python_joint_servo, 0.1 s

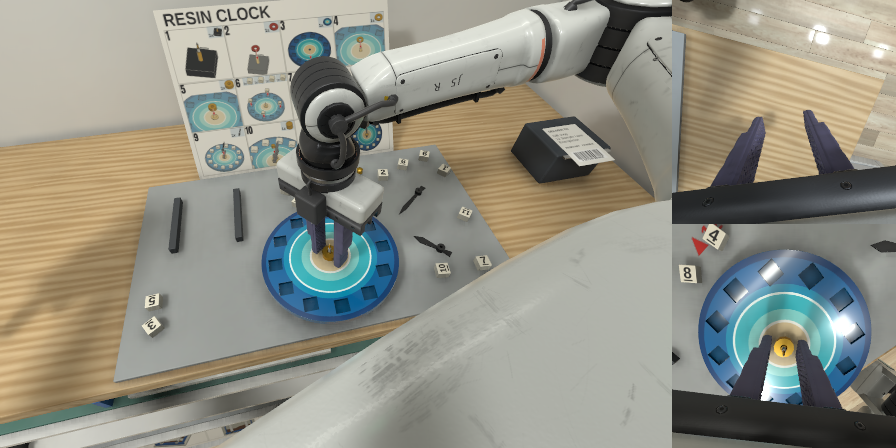R joints 93 48 -99 122 -93 82 142, 376 -179 49, 1 0 -100, -93 -37 -1, 32. L joints 110 52 -110 89 -78 86 -142, 505 316 127, 1 0 -100, -5 100 0, 50. Torso joints 364. Base. Head -32 52. Camera 134 -40 476, 52 -33 -79, -53 -85 0
right.servo_j([1.618, 0.843, -1.734, 2.125, -1.616, 1.440, 2.479])
right.gripper.move(0.032)
left.servo_j([1.918, 0.900, -1.923, 1.558, -1.359, 1.495, -2.474])
left.gripper.move(0.050)
torso.move(0.364)
base.move(0.000, 0.000, 0.000)
head.move(-0.557, 0.908)

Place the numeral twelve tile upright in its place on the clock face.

right.servo_j([1.652, 0.843, -1.708, 2.126, -1.568, 1.480, 2.485])
right.gripper.move(0.038)
